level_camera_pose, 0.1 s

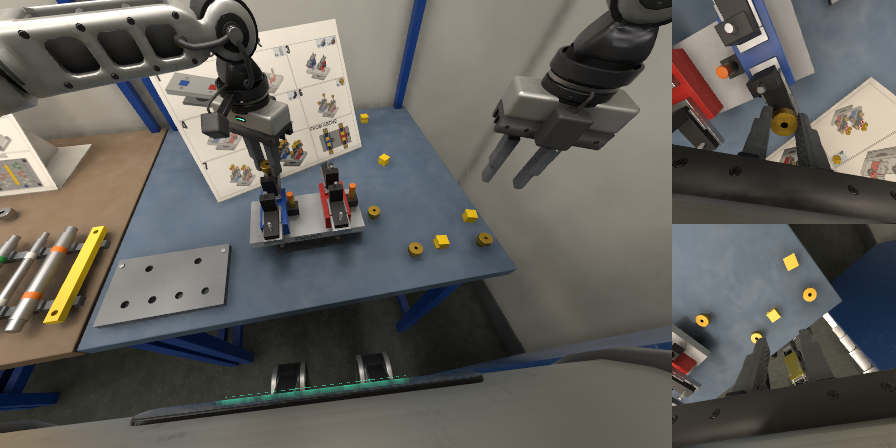R 253 237 259, -1 100 0, 95 1 -32, 34. L -129 291 344, 0 100 1, -90 0 45, 26. Base. Head -6 54. Camera 424, 0 81 58, 100 0 0
R563559315499600500595501468034 L468573336500600501410500545026 B500500500 E500500

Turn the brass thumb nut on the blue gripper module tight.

L467573336500600501443499582000 E500499
